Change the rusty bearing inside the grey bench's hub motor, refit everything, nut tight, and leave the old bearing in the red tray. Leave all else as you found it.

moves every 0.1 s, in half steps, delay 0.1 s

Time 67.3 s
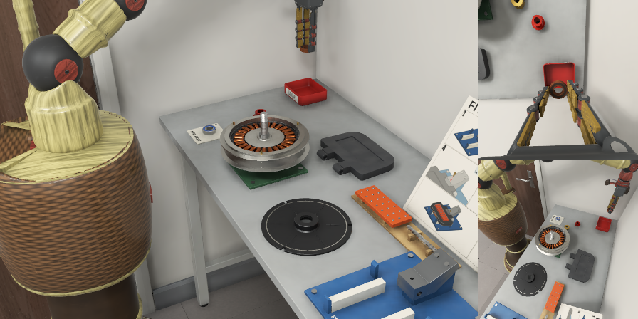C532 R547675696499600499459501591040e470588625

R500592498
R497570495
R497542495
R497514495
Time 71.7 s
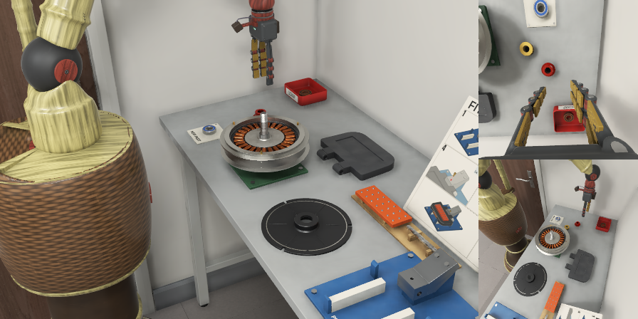C532 R510686669501600500459500591056e450555610

R410496435
R411496437
R411496437
R412498435
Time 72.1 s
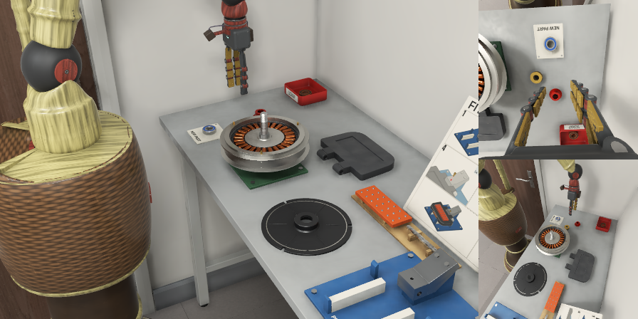C532 R490687655501600500459500591056e439544602

R414506435
R417520438
R437544454
R459564470
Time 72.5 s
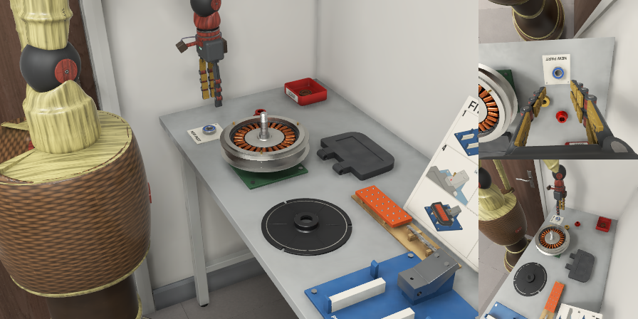C532 R472690642501600500459500591056e430538594

R481560486
R492540493
R497516497
hold
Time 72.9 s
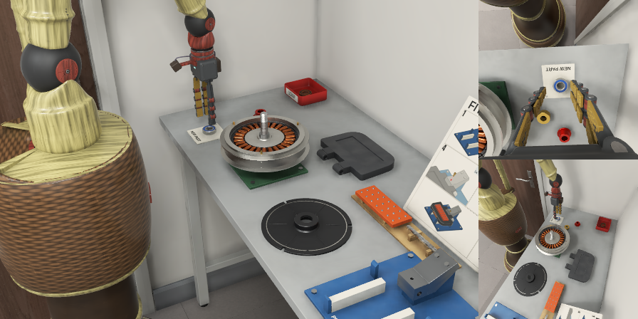C532 R469702640500600499459501591056e432543598

hold
hold
hold
hold
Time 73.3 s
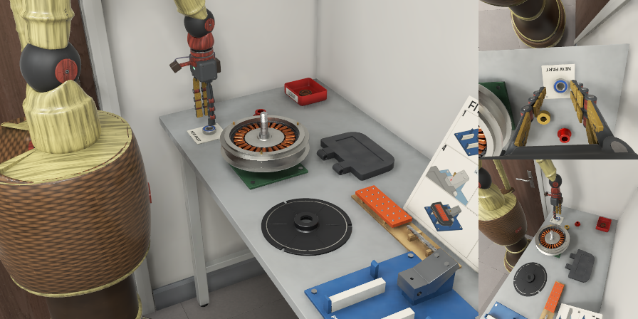C532 R469702639500600499459500591056e432543598

R500496500
R502496500
hold
R500498498
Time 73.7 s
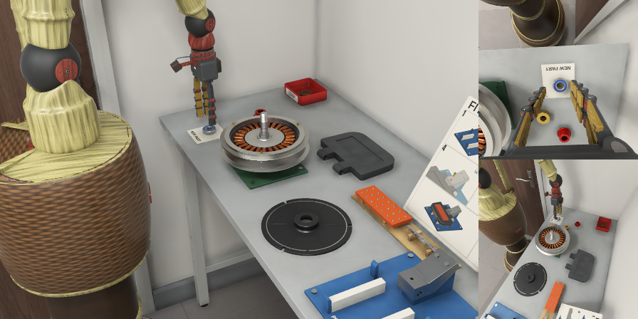C532 R469702640500600499459500591056e433543598

hold
hold
R498508502
R499522506
R497530505
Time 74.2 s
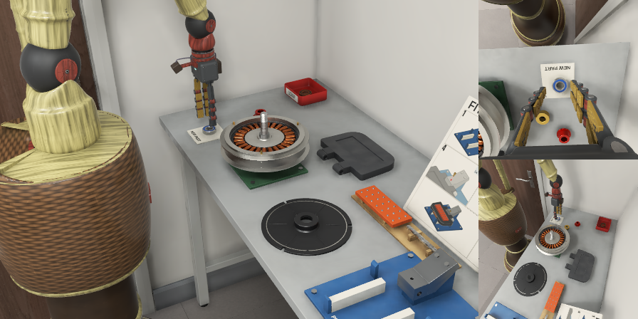C532 R469704640500600499459500591056e433544599

R498530502
R498526500
R498516498502500500460
R497508497502500500460
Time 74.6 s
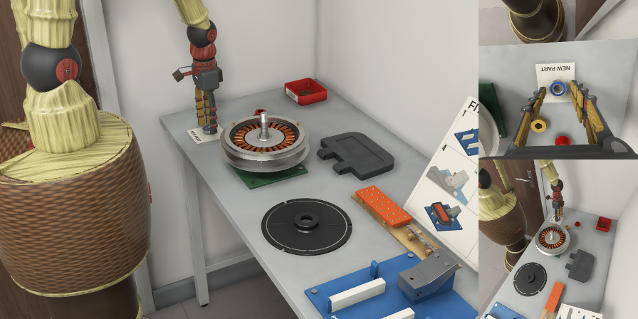C532 R469710642500600499459501591056e436549603

R500502498500500498460
R500498498
R498496498500500500500
R498496498502500500460
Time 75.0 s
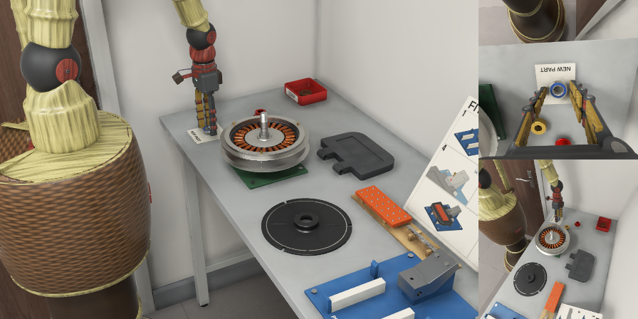C532 R469711641500600499459501591049e436550604

R500496498500500500460
R500496498500500500490
R500496498500500500490
R497496497500500500490
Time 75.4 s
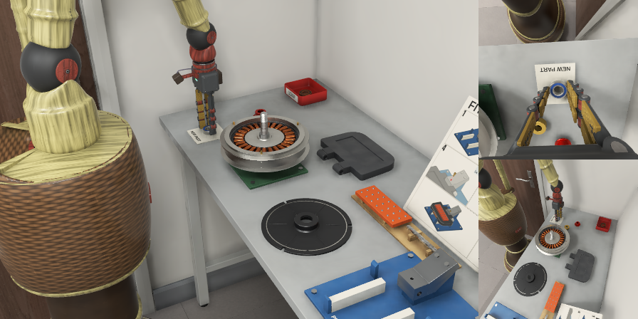C532 R469711641500600499459501591040e437550604

hold
hold
R500496498
hold
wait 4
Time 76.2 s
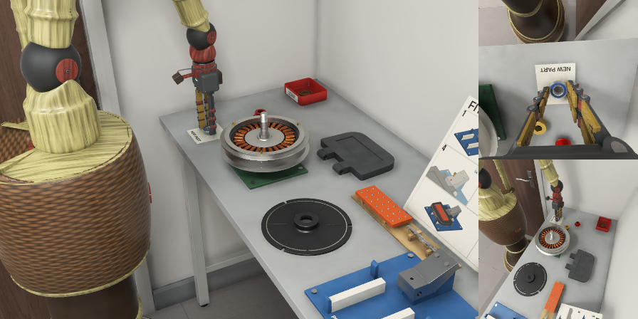C532 R469711641500600499459501591040e437550604

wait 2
R497482497
R497464497
R498436498
R498414498
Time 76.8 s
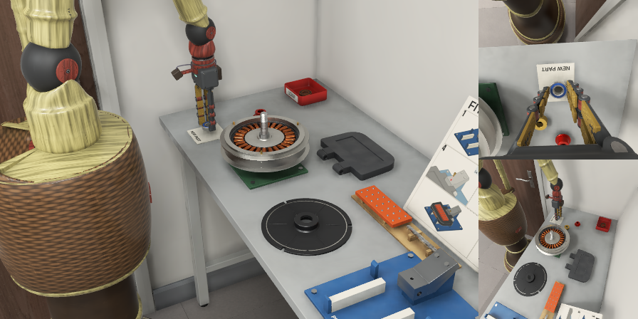C532 R469707641500600499459501591040e435547602

R500400498
R501396496
R504394491
R511394485
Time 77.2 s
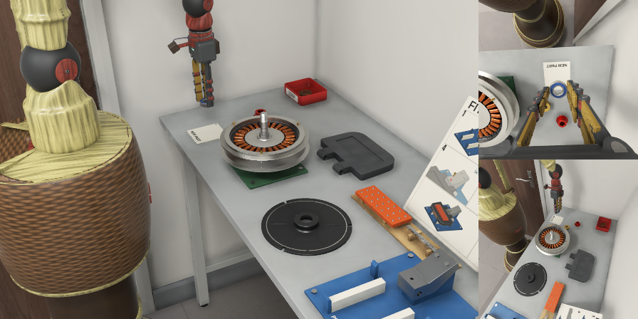C532 R469685641501600500459500591040e426536592

R524402470
R535414454
R548438437
R558460426500500500500
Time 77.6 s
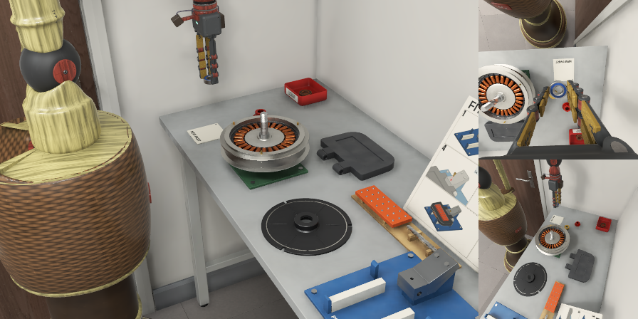C532 R475666634500600500459500591040e419527580

R564482419
R566492416
R565498414
R565498414
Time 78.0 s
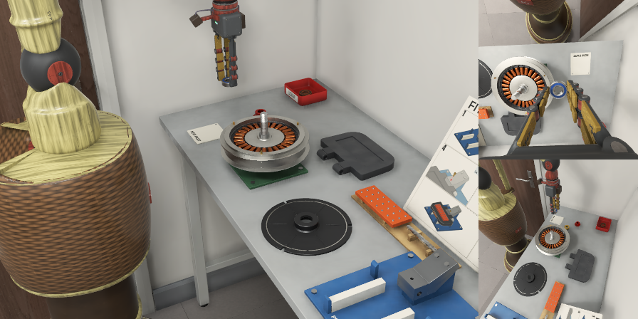C532 R489663617499600501459499591040e422525573

R565500414
R564504417
R559514424
R549524434
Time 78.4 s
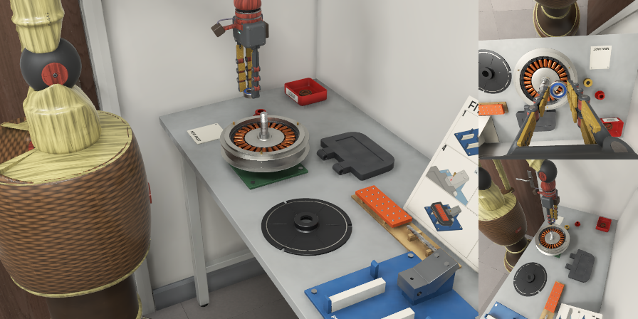C532 R504664599500600501459499591040e428527569

R530528457
R512524481
R501514494
hold
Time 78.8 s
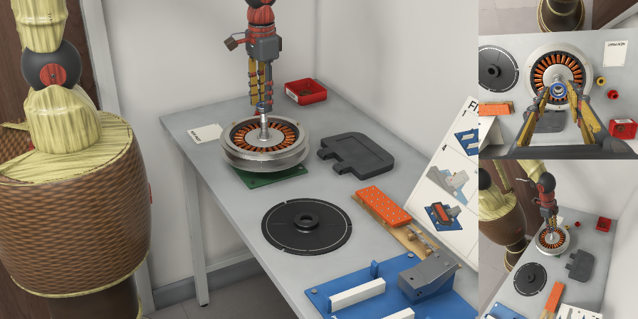C532 R510669592500600500459500591040e435529567

hold
hold
hold
hold
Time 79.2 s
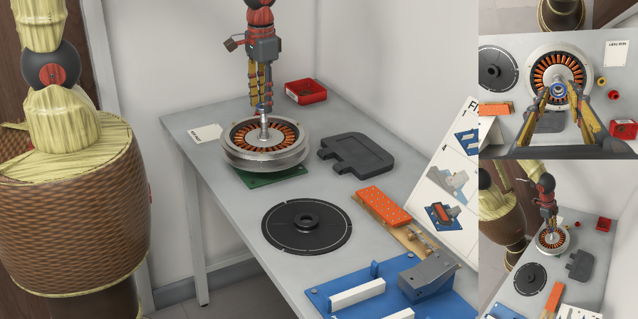C532 R510670592500600500459500591040e435530567

hold
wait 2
R500506498
R502514498
R502518498
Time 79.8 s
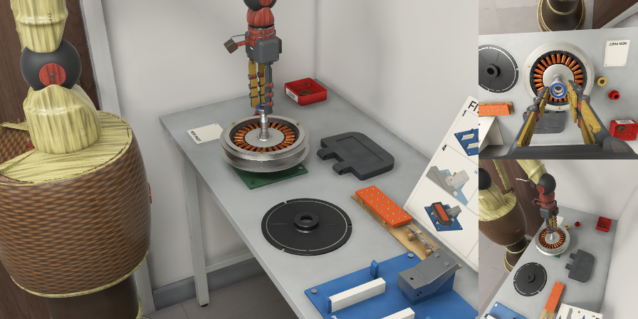C532 R510671592500600500459500591040e436530568

R500520498
R497530497
R500542498
R500544498
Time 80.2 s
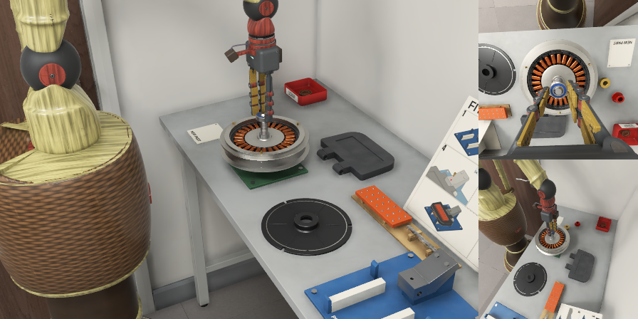C532 R510677592500600500459500591040e439532569

R500542498
R502530498
R502518498500500500513
R500508498
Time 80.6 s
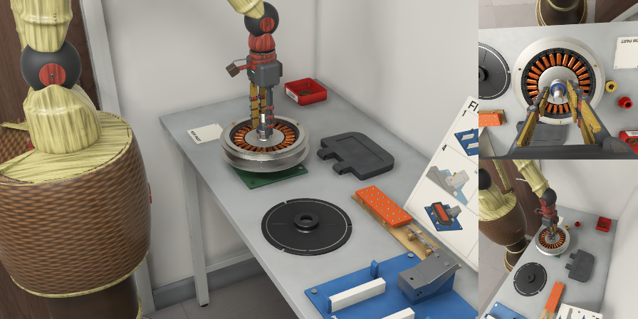C532 R510686592500600499459500591040e445537570

hold
R500500498
hold
hold
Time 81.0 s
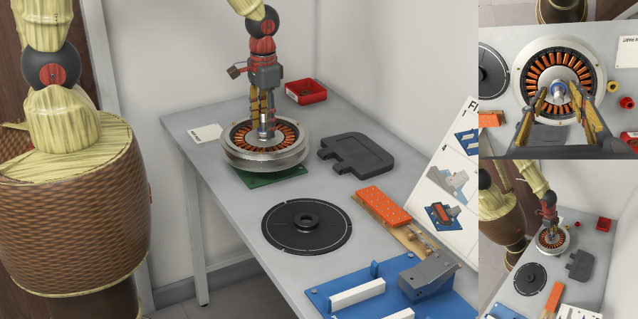C532 R510687592500600499459501591053e446538571

hold
hold
hold
R500482498
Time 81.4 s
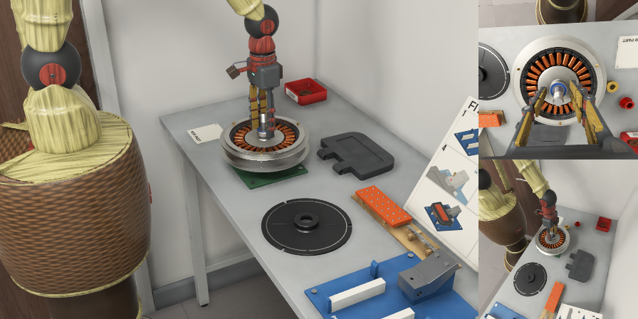C532 R510687592500600499459501591053e445537571

R500464498
R500444498
R497430497500500500520
R499424496
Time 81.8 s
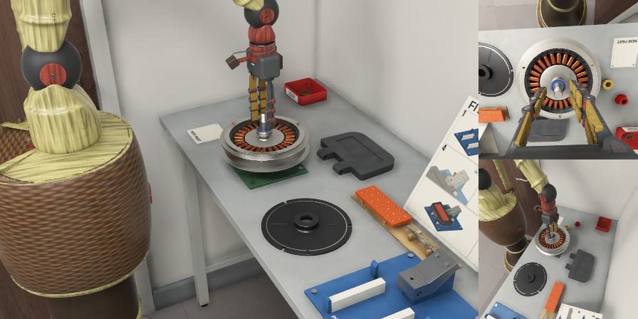C532 R510679592500600499459501591053e442534570

R502426489
R513442456
R524460421
R530480400
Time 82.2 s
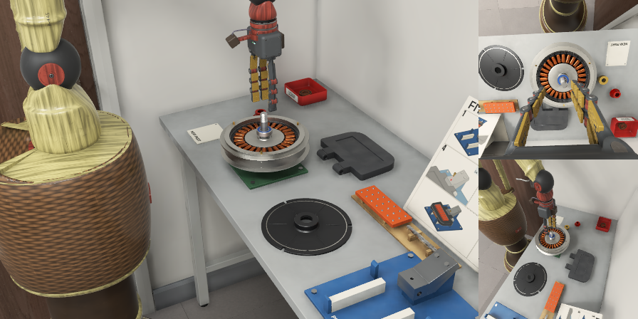C532 R512665586500600499459501591062e434529566

R530492393
R530498393500500500500
R531498395
R530498393
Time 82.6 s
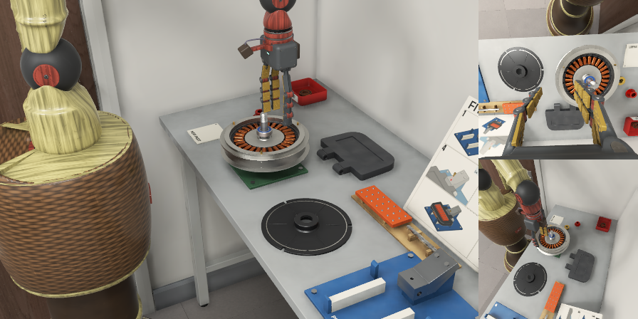C532 R519664563500600501459499591073e437529558

R532498393
R530506393
R531516397
R526542411
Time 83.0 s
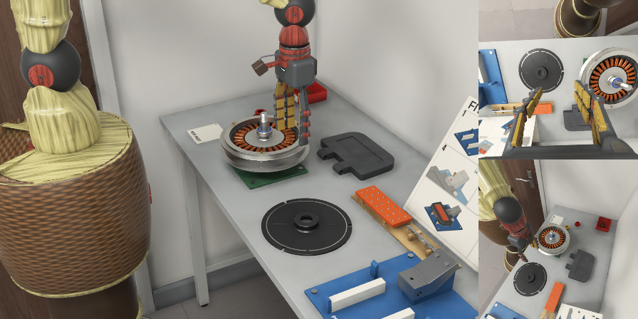C532 R526665541500600501459499591073e442531549

R521568426
R512592450
R508602470
R501604487
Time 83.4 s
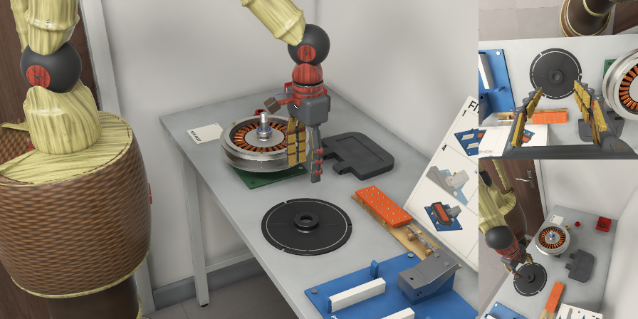C532 R531681526499600501459499591073e453539541

R497596497
R496572501
R497546503
R498518502
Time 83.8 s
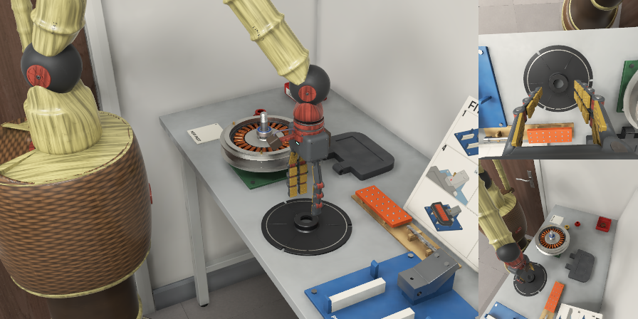C532 R531699525499600500459500591073e463550538

R497504503
hold
hold
hold
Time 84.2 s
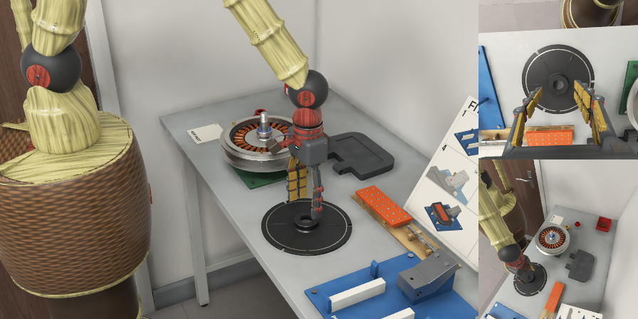C532 R531701525500600500459500591073e464551538

hold
R497496503
R497496505
hold
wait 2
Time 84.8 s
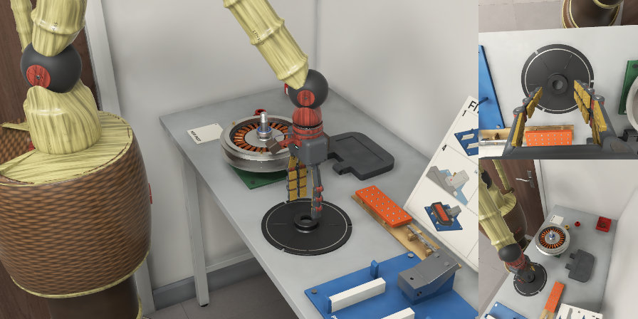C532 R531701526500600500459500591073e464551539

R498510500
R498522498
R498532498
R500532500
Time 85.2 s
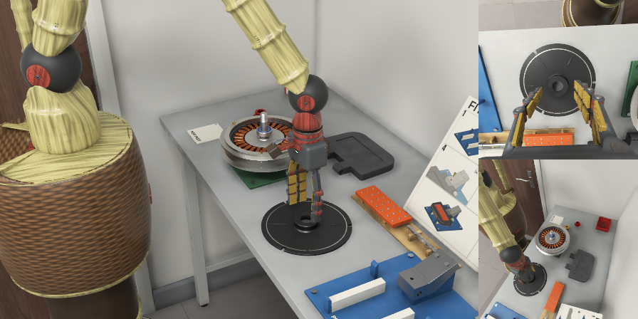C532 R531705525500600500459500591073e466553538

R498524500
R496516501500500498460
R496508501500500498460
R497502503500500500460
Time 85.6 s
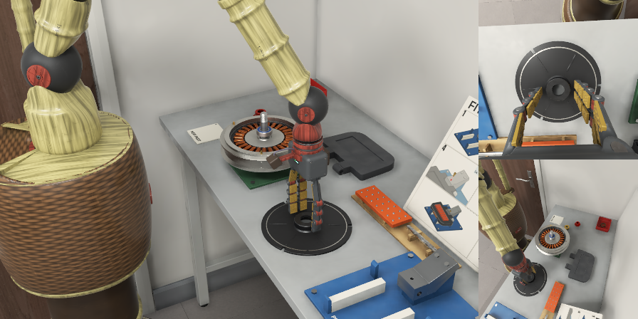C532 R531710525500600500459500591073e469557538

hold
R498496500500500500460
R498496500500500500460
R498496500500500500490
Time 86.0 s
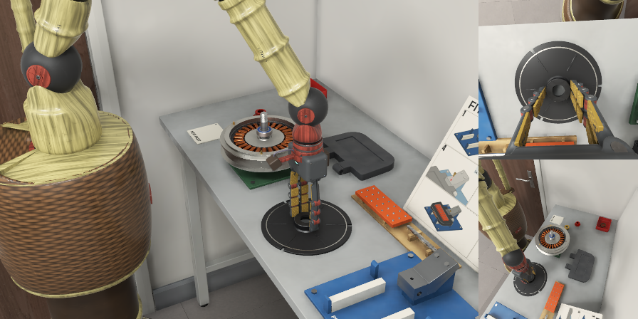C532 R531711525500600500459500591056e469557537

R498496502500500500490
R498496502500500500490
hold
R498496500
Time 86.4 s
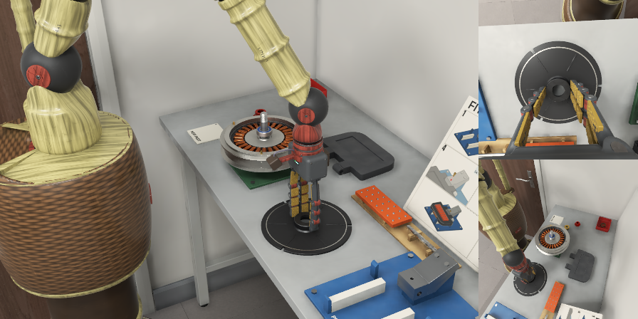C532 R531711525500600500459500591055e469557538

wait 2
R498482500
R498464500
R500434500
R497408503
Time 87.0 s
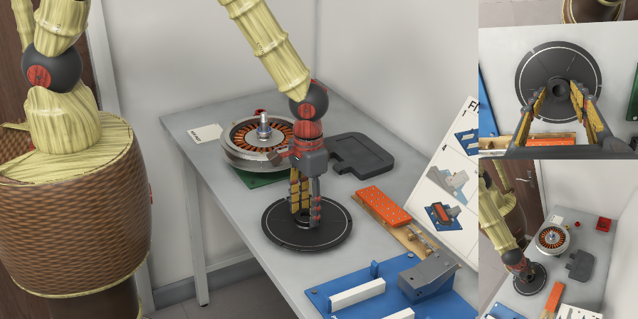C532 R531706525500600500459500591055e467555538

R498392502
R497388503
R498390509500496500500
R496392517500492500500
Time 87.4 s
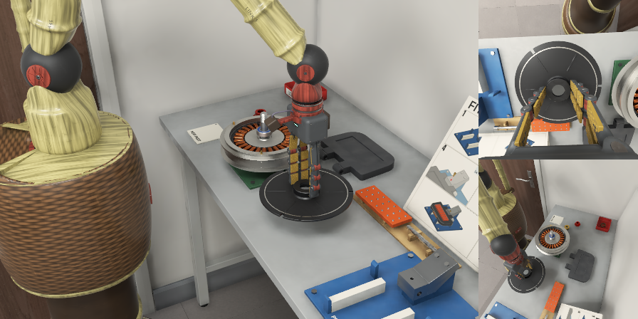C532 R531685526500600500459500591055e457544540

R489398535500488500500
R483408553500484500500
R477428573500482500500
R470452588500484500500
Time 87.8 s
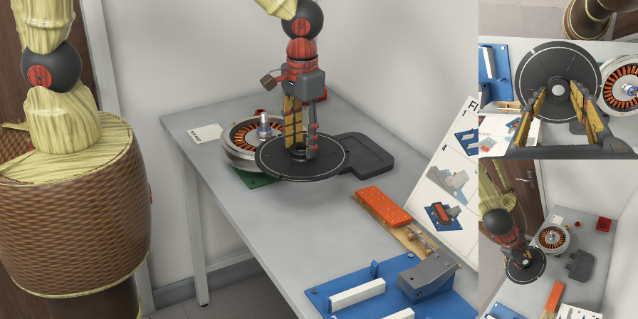C532 R529665534501600500450501586055e446533545

R466476599500484500500
R467490601500484502500
R467496601500484502500
R467496601502482502500
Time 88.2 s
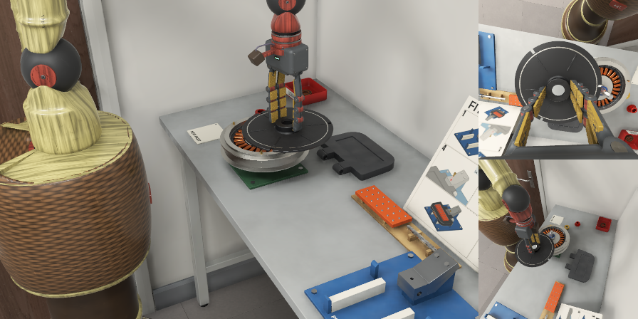C532 R522661555500600499440501580055e438529553

R465496602502482500500
R464494600502484500500
R464500600502484502500
R469508595502484500500
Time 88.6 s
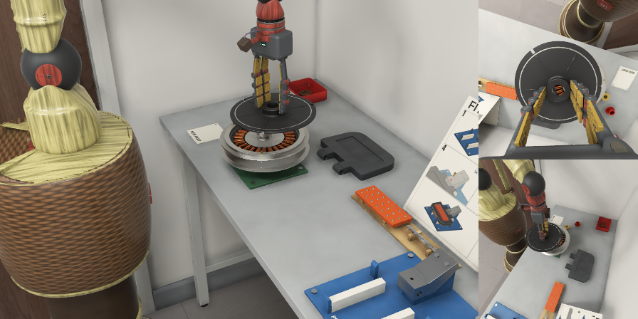C532 R514661577500600499430501572055e433527560

R477530574502484500500
R482546551502484502500
R489544523502486502500
R497528505502488500500
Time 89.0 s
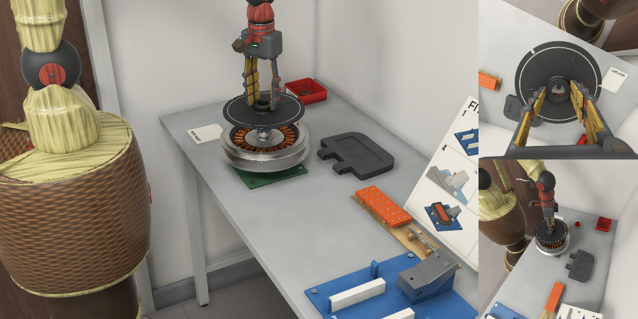C532 R509669592500600499422500563055e434529567

R498510498
R497500497
hold
hold
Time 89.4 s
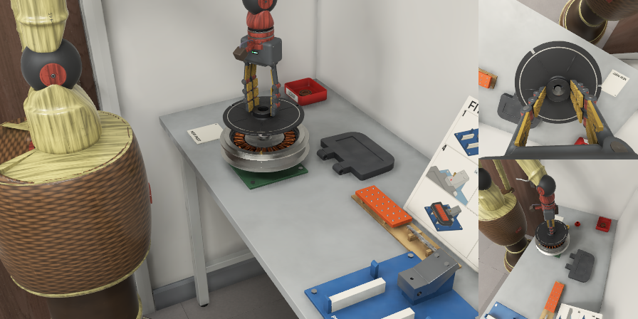C532 R509672592500600500420500560055e436531568

hold
hold
hold
R499494494
hold
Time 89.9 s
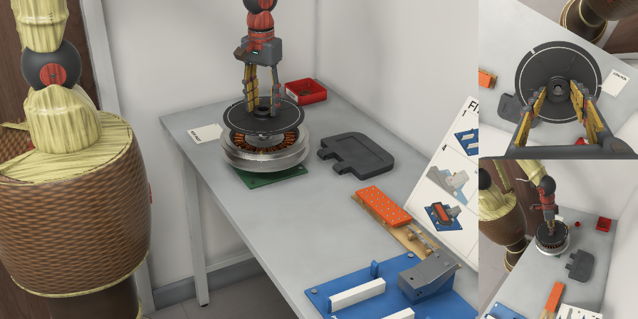C532 R510672592500600500420500560055e437531568

hold
hold
R498506498
R499518496
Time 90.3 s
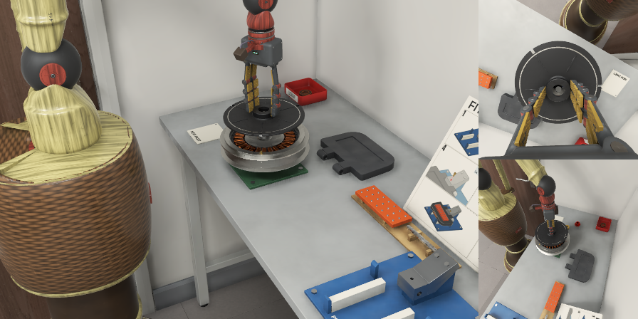C532 R510672592500600500420500560055e437531568

R499532496
R499538496
R498534498
R498522498
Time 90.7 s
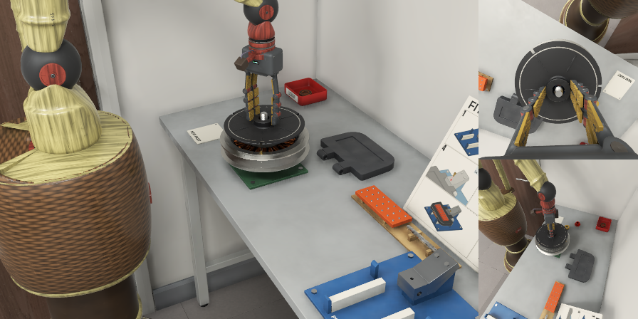C532 R510680592500600500420500560055e441534569

R497514497
R499514496500498500514
R500508498
R500500498500500500500
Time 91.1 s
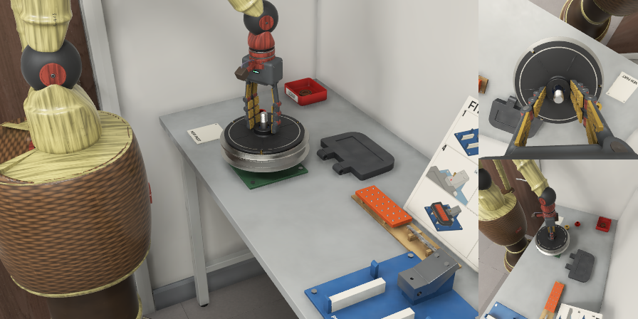C532 R510685592500600500419500559055e444536570

hold
hold
R497498497
hold
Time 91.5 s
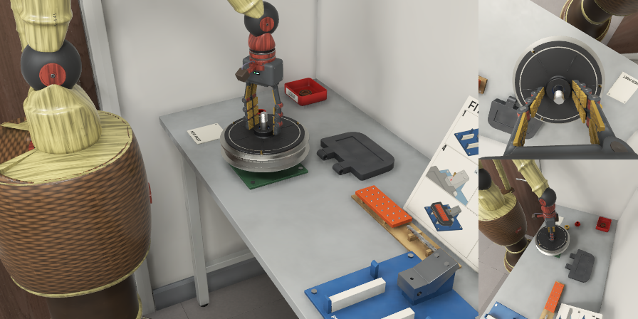C532 R510685592500600500419500559068e444537570

hold
hold
R498482498
R498466498
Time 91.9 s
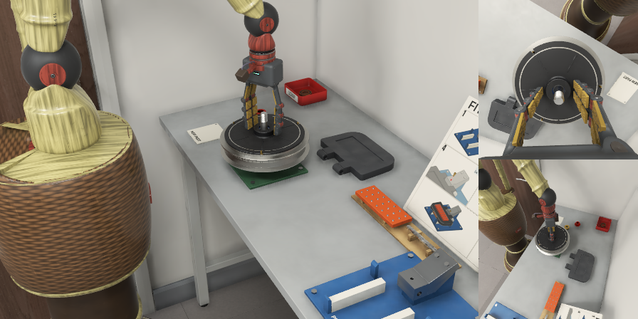C532 R510685592500600500419500559070e444537570

R500446498
R498434498500500500481
R498428502
R499432513
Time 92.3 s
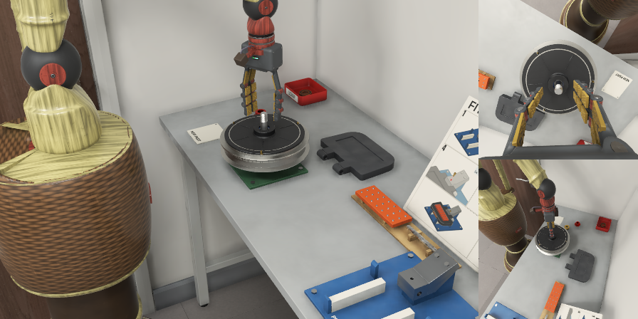C532 R510674592500600500419500559070e438532568

R498448546
R499466582
R499484600
R498494603
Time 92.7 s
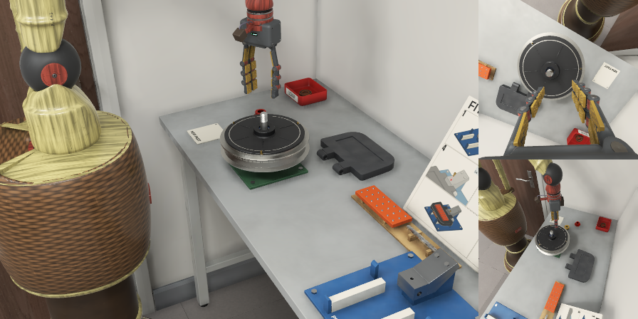C532 R509664605500600499419501559059e434529571

R498496603
R497496601
R495498601
R495500601
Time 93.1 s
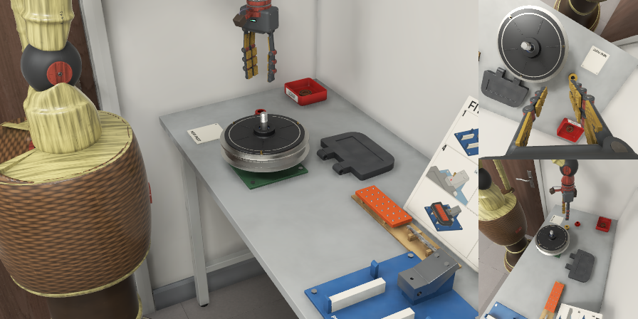C532 R509664628500600499419501559051e437532581

R497506601
R499516598
R498542584
R498566568
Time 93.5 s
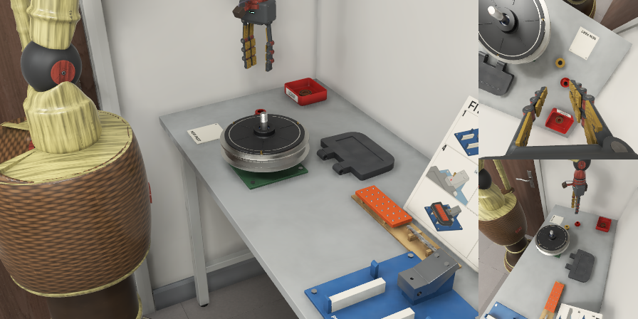C532 R508667650500600499419501559051e441538593

R498586546
R498594527
R498596511
R498590500
